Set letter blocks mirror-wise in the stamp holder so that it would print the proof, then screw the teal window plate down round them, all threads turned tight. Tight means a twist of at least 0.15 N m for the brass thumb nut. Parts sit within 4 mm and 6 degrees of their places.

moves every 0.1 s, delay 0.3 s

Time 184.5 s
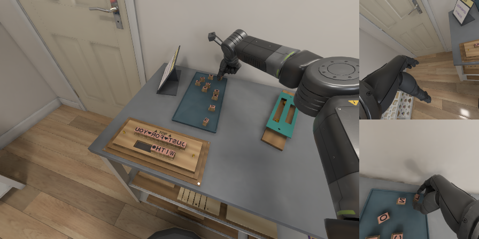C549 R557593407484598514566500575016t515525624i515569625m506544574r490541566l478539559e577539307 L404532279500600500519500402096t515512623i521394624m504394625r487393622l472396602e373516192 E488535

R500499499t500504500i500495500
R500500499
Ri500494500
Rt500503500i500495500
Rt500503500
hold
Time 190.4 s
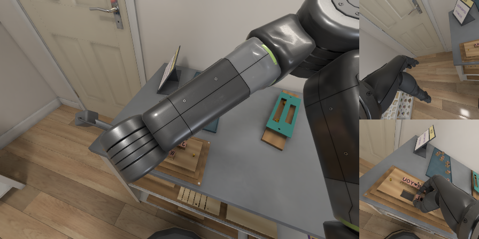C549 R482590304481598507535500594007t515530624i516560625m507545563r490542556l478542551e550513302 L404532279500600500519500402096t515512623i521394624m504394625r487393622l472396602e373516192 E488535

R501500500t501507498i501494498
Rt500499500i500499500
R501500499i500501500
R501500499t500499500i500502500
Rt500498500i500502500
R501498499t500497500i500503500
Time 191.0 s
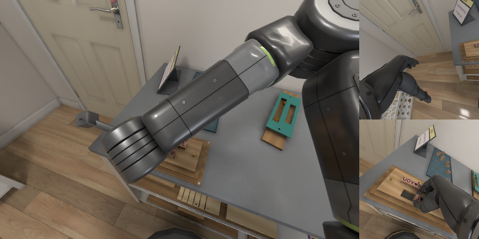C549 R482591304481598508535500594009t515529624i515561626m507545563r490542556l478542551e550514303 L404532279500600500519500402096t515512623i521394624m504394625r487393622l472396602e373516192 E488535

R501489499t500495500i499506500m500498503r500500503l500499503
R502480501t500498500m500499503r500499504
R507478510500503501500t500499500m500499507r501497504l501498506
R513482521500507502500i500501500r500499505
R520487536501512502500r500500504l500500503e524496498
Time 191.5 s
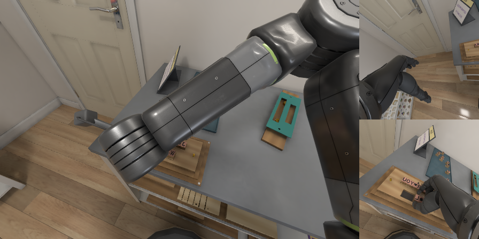C549 R482588304481598507534500594015t515525624i515567626m507544565r490542558l478541552e551513302 L404532279500600500519500402096t515512623i521394624m504394625r487393622l472396602e373516192 E488535

R526489548501515502500m499500502r500501503l500500502
R529491555502518502500m499500502r500500502l500500502
R531493557502519502500m500500502r500500502
R531496557502519503500m500500502e518508502
R531496557503518503500m500500502r500500501e513508502
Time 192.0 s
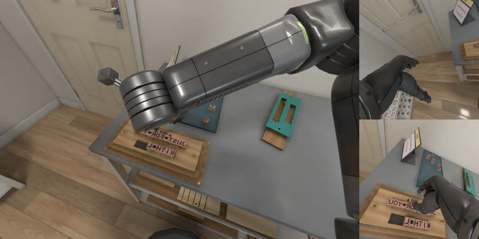C549 R489581318479597511548500588016t515525624i515569626m507543571r490541564l478540558e561511301 L404532279500600500519500402096t515512623i521394624m504394625r487393622l472396602e373516192 E488535

R532497559503519502500e508509503
R532499558503519502500e501511505
R530500558503518502500e496511506
R530500557503518501500
R530501557504519501500
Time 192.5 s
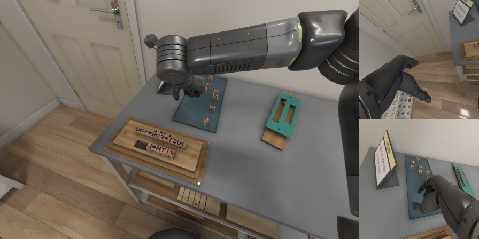C549 R507579352481596522577501564016t515525624i515569626m506543573r490540566l478540559e570516302 L404532279500600500519500402096t515512623i521394624m504394625r487393622l472396602e373516192 E488535

R530502558504519501500
R529504556504518501500
R527506553504517501500
R523508546503515501500
R517509535503511501500
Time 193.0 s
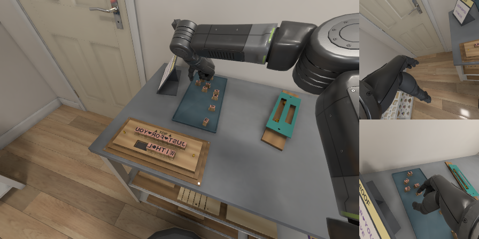C549 R523580382488594531594500535016t515525624i515569626m506543574r490540566l478540559e566523306 L404532279500600500519500402096t515512623i521394624m504394625r487393622l472396602e373516192 E488535

R510512522503507500500
R505513511502504500500
R501509503
R501503500
hold
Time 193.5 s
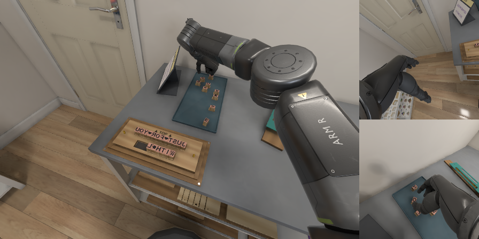C549 R533586401494593537599500515016t515525624i515569626m506543574r490540566l478540559e550536310 L404532279500600500519500402096t515512623i521394624m504394625r487393622l472396602e373516192 E488535

hold
hold
hold
R500505499
R500510499500499500500
R500513499e497504500
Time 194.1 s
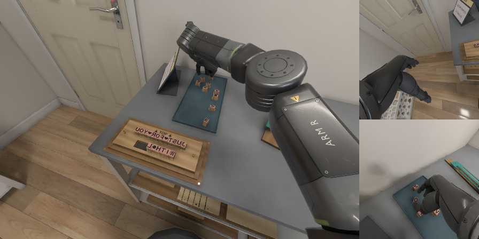C549 R534588402494593537599500514016t515525624i515569626m506543574r490540566l478540559e549539310 L404532279500600500519500402096t515512623i521394624m504394625r487393622l472396602e373516192 E488535

R501511499e497503500
R501506499
R501504499
hold
R501500499
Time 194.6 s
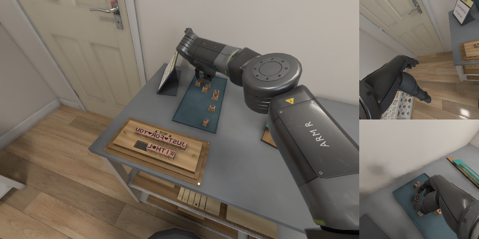C549 R533593402494593537599500515016t515525624i515569626m506543574r490540566l478540559e548541310 L404532279500600500519500402096t515512623i521394624m504394625r487393622l472396602e373516192 E488535

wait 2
Rt500504500i500494500
R501500499
Rt500504500i500494500
Rt500504500i500496500
Rt500504500
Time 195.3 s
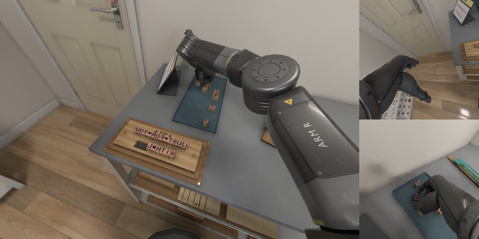C549 R533594402494593537599500515013t515527624i515566626m506543574r490540566l478540559e548541311 L404532279500600500519500402096t515512623i521394624m504394625r487393622l472396602e373516192 E488535

Rt500499500
Rt500504499i501493498
R501497499t501509497i502487496m500500497r500500497l501500498
R501490499t501514496i502485495
R500481498t501514496i502487496m500500497r500500497l501501497
R498477493500498500500t501515496i502487496m500500497r500500497
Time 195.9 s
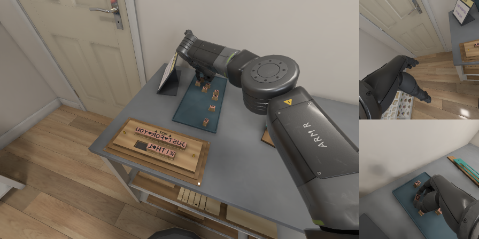C549 R533594402494593537599500515008t515529624i515562626m506543574r490540566l478540559e548542311 L404532279500600500519500402096t515512623i521394624m504394625r487393622l472396602e373516192 E488535

R494478485500495500500m500500497l500500498
R487482473500492500500i502486495m500500497r500500497l500500498
R481485462500488500500t501512497i502487496m500500497l500500498
R477488453500486500500t501511497i502488496m500500497r500501497l500501498e531472491
R473489448500484501500t501510497i502490496m500500497l500501498e528473489
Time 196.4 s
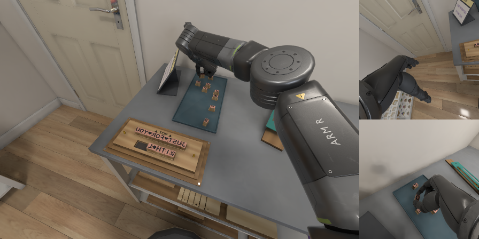C549 R532587399493593537598500518006t515530624i515560626m506544569r490540561l479540556e552536310 L404532279500600500519500402096t515512623i521394624m504394625r487393622l472396602e373516192 E488535

R471492444499482501500t501509498i501491497m500500497r500501498l500501498e522479491
R470494443499482500500m500501498r500501498l500501498e517484491
R470494444499482500500t502513496i502488496e510485492
R470497444499482500500t501514496i502486496m500501499r499501499e506487493
R470496444499482500500r499501499e503488494
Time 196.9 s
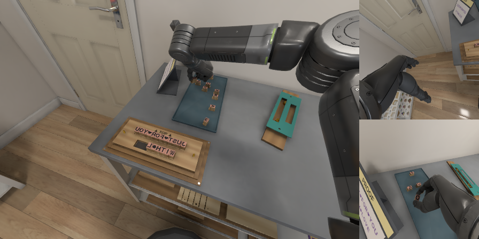C549 R518580376484592535590500543007t515530624i516560625m507544564r490541558l478541552e567522305 L404532279500600500519500402096t515512623i521394624m504394625r487393622l472396602e373516192 E488535

R470497444499482500500i502486495e498491496
R470498444499482500500t501511497i502488496e494492497
R470501444499482500500t501510497i502490496e489491497
R469501444499482501500t501509498i501490497
R470502445499482501500
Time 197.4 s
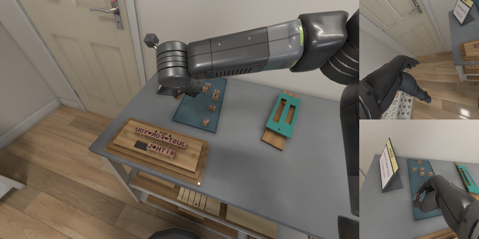C549 R502578347474593528573499569007t515531624i515560626m507545563r490543556l478542551e570515302 L404532279500600500519500402096t515512623i521394624m504394625r487393622l472396602e373516192 E488535

R472503447499483500500t502513496i502487496
R474505451500484500500e475495499
R479507461500487500500t501511497i502489496e477496499
R484509469499490500500
R491513481499494500500
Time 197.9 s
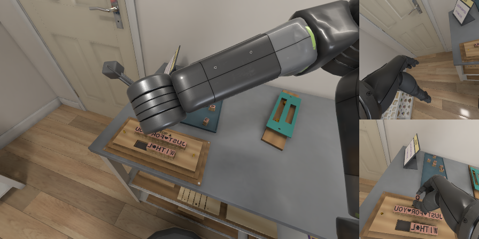C549 R487579321467593519550500587007t515530624i515560626m507545563r490543556l478542551e563511301 L404532279500600500519500402096t515512623i521394624m504394625r487393622l472396602e373516192 E488535

R497516491t501513496i502487496
R500512498t501514496i502486496
hold
R501500499t501513496i502486495
Rt501511497i502488496
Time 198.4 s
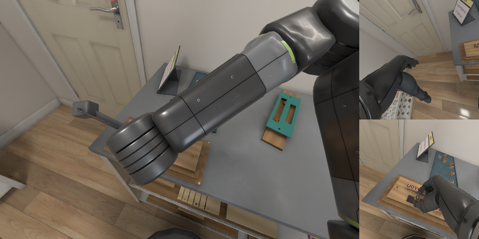C549 R478586305465593513534500594007t516530624i516560625m507545563r490543556l478542551e553512302 L404532279500600500519500402096t515512623i521394624m504394625r487393622l472396602e373516192 E488535

Rt501510497i502489496
R501499500i502490497
hold
Rt501513496i502488496
Ri502487495
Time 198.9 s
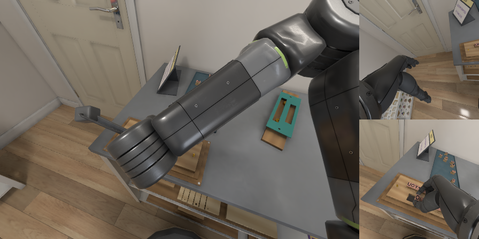C549 R478587305465593513534500594007t516530624i516560626m507545563r490543556l478542551e553513302 L404532279500600500519500402096t515512623i521394624m504394625r487393622l472396602e373516192 E488535

hold
R503501499500501500500t501514496i501486495
R505503500500502500500e501507504
R505504500e501513506
R503503499e501513506
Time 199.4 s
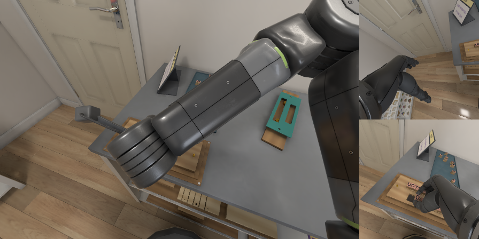C549 R478587305465593513534500594007t516530624i516560625m507545563r490543556l478542551e553513302 L404532279500600500519500402096t515512623i521394624m504394625r487393622l472396602e373516192 E488535

R502504499
R501503499
R501504499
R501503499
hold
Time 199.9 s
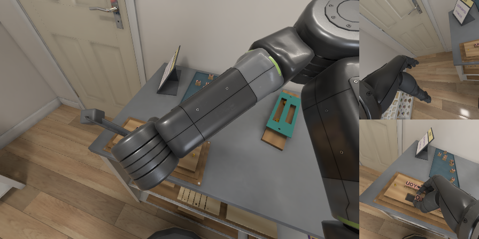C549 R479589305465593513536500593007t516531624i515560625m507545563r490543556l478542551e553518304 L404532279500600500519500402096t515512623i521394624m504394625r487393622l472396602e373516192 E488535

hold
hold
R501500499t501509498i502491498
Rt500502500i500498500
Rt500499500i500501500
R501500500t500499500
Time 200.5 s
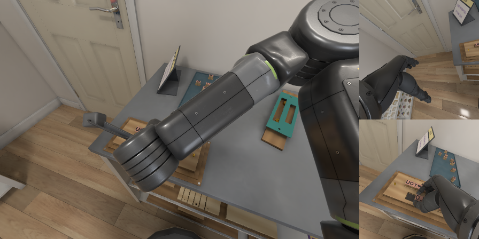C549 R479591305465593513535500593007t516531624i515560625m507545563r490543556l478542551e553519305 L404532279500600500519500402096t515512623i521394624m504394625r487393622l472396602e373516192 E488535

Rt500498499i500502499
R501498500t500498500i500502500
R501489499t500495500i500507500m500500502r500499502l500499501
R502480500500499500500t500496500m500497504r500498506l501498505
R507478508500495499500t500498500m500500505r500499505l500499503
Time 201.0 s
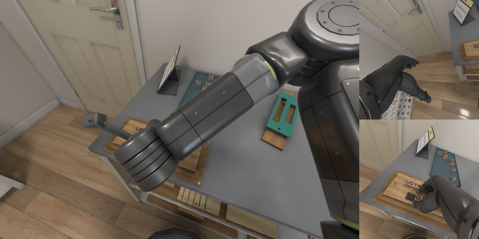C549 R479591305465593513535500593010t516528624i515562625m507545563r490543556l478542551e553519305 L404532279500600500519500402096t515512623i521394624m504394625r487393622l472396602e373516192 E488535

R513482517500490498500m500500506l501498505
R521486530499483496500m500500506r500500502l501499504
R528489539499477495500m500500502r500500502e565506491
R532491545499474494500m500500502r500500502
R532492546500473494500m500500502r500500502l500500502
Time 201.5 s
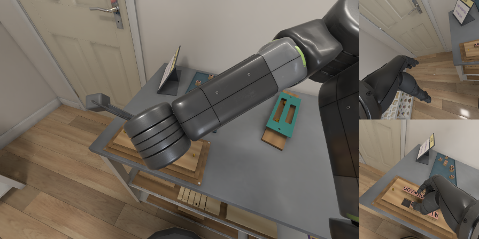C549 R481584308466593511529500596017t515524624i515569625m507544568r490541561l478540555e561516304 L404532279500600500519500402096t515512623i521394624m504394625r487393622l472396602e374516193 E488535

R532495547501472494500r500500502
R533496548502471494500m500500502r500500502
R533497547503471494500e526514490
R533498547504471494500r500499501
R532499546504472494500
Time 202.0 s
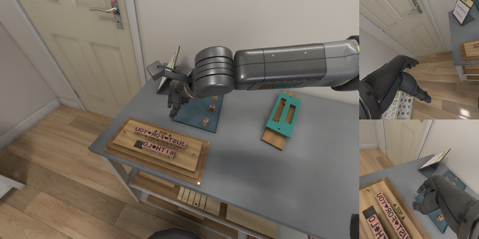C549 R498580333476597494479501598017t515524624i516569625m507543573r490541565l478539560e591523297 L404532279500600500519500402096t515512623i521394624m504394625r487393622l472396602e373516192 E488535

R533500546505472494500
R533501547506471495500
R532503545506471495500
R531504544506472496500
R530505542506474496500
